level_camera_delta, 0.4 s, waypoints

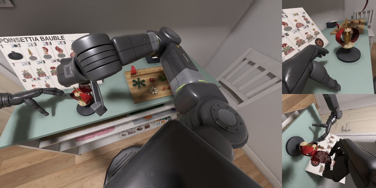R -199 271 254, -13 77 62, -98 -1 -19, 13, tips 17 27 107, 17 65 108, 7 44 68, -10 41 61, -21 40 55. L -414 448 249, 54 84 -1, -46 29 -84, 96, tips 15 12 123, 21 -106 124, 4 -106 125, -13 -107 122, -28 -104 102. Base. Head -43 49. Camera 1308, 6 80 60, 100 -7 0

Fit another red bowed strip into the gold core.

R444534425498504501498t500501499i500497499m500500500r500500500l500500500 L499499500500500500500 B500500500
